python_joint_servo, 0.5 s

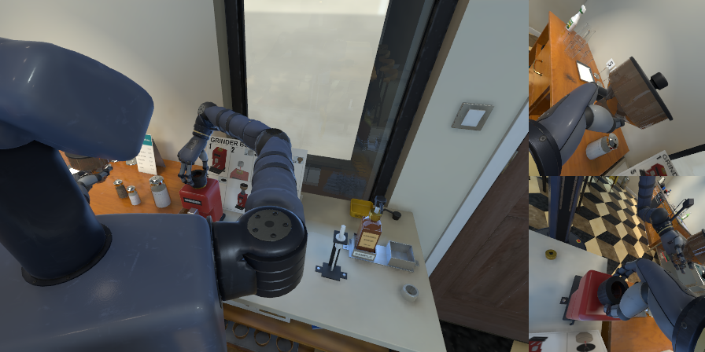R joints 87 19 -88 51 124 -95 -97, 580 -97 235, -1 0 -100, -66 75 0, 55, tips 15 11 124, 24 81 126, 6 81 125, -10 43 56, -22 42 51. L joints 16 39 -30 124 -18 -48 147, 589 173 303, 75 -66 -4, -66 -75 4, 18, tips 18 -38 124, 24 -80 129, 3 -63 127, -13 -113 120, -31 -111 98. Torso joints 708. Base. Camera -162 -162 763, 78 -18 -59, -23 -97 0
right.servo_j([1.524, 0.335, -1.534, 0.897, 2.166, -1.659, -1.698])
right.gripper.move(0.055)
right.move_thumb(0.015, 0.011, 0.124)
right.move_index(0.024, 0.081, 0.126)
right.move_middle(0.006, 0.081, 0.125)
right.move_ring(-0.010, 0.043, 0.056)
right.move_little(-0.022, 0.042, 0.051)
left.servo_j([0.281, 0.675, -0.520, 2.163, -0.322, -0.844, 2.565])
left.gripper.move(0.018)
left.move_thumb(0.018, -0.038, 0.124)
left.move_index(0.024, -0.080, 0.129)
left.move_middle(0.003, -0.063, 0.127)
left.move_ring(-0.013, -0.113, 0.120)
left.move_little(-0.031, -0.111, 0.098)
torso.move(0.708)
base.move(0.000, 0.000, 0.000)

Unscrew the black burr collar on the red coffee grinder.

right.servo_j([1.547, 0.616, -1.582, 1.372, 2.041, -1.099, -0.892])
right.gripper.move(0.068)
right.move_thumb(0.015, 0.005, 0.124)
right.move_index(0.024, 0.087, 0.126)
right.move_middle(0.006, 0.087, 0.125)
right.move_ring(-0.010, 0.042, 0.060)
right.move_little(-0.022, 0.040, 0.055)
left.servo_j([0.280, 0.678, -0.518, 2.163, -0.319, -0.842, 2.566])
left.gripper.move(0.003)
left.move_thumb(0.021, -0.057, 0.118)
left.move_index(0.022, -0.069, 0.128)
left.move_middle(0.003, -0.059, 0.126)
left.move_ring(-0.014, -0.113, 0.120)
left.move_little(-0.031, -0.112, 0.097)
